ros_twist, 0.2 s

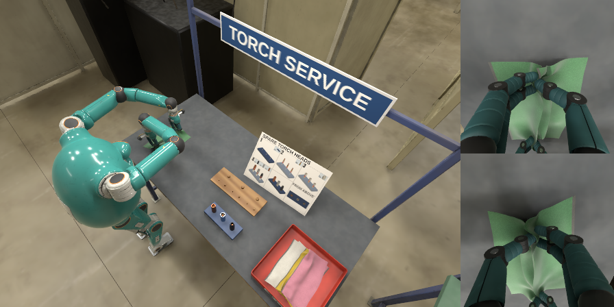R 350 108 888, -1 2 -100, 2 100 2, 0, tips 0 -10 143, 12 3 145, -12 4 144. L 532 102 889, -1 0 -100, -2 -100 0, 0, tips 0 4 141, 12 -7 145, -12 -7 145. Base. Camera 0 -933 2166, 41 41 -82, 71 -71 0

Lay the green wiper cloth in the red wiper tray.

right_twist: {linear: {x: 0.000, y: 0.000, z: 0.039}, angular: {x: 0.00, y: 0.00, z: 0.00}}
right_gripper: {position: 0.000}
right_thumb: {thumb_x: 0.000, thumb_y: 0.000, thumb_z: 0.000}
right_index: {index_x: 0.000, index_y: 0.000, index_z: 0.000}
right_middle: {middle_x: 0.000, middle_y: 0.000, middle_z: 0.000}
left_twist: {linear: {x: 0.000, y: 0.000, z: 0.034}, angular: {x: 0.00, y: 0.00, z: 0.00}}
left_gripper: {position: 0.000}
left_thumb: {thumb_x: 0.000, thumb_y: 0.000, thumb_z: 0.000}
left_index: {index_x: 0.000, index_y: 0.000, index_z: 0.000}
left_middle: {middle_x: 0.000, middle_y: 0.000, middle_z: 0.000}
cmd_vel: {linear: {x: 0.000, y: 0.000}, angular: {z: 0.00}}
